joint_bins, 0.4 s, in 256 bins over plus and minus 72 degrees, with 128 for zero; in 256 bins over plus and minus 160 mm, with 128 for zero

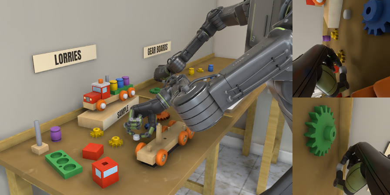R joints 65 76 -111 99 7 -73 65, 380 -598 829, -21 -76 -62, 96 -27 0, 8, tips 18 30 107, 18 62 108, 6 44 69, -10 40 61, -21 39 55. L joints 54 13 -94 98 2 -101 49, 459 55 828, 25 63 -73, -93 37 1, 8, tips 18 -30 107, 18 -62 108, 6 -44 68, -9 -40 61, -21 -40 55. Torso joints 455. Base. Camera 365 832 1244, 7 -94 -34, -100 -8 1

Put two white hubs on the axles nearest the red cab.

132 134 133 155 130 135 126 0 128 128 128 128 128 128 128 128 125 128 129 125 127 129 126 134 135 146 149 145 110 129 12 128 128 128 128 128 128 128 128 128 128 128 128 128 128 128 128 128 128 128
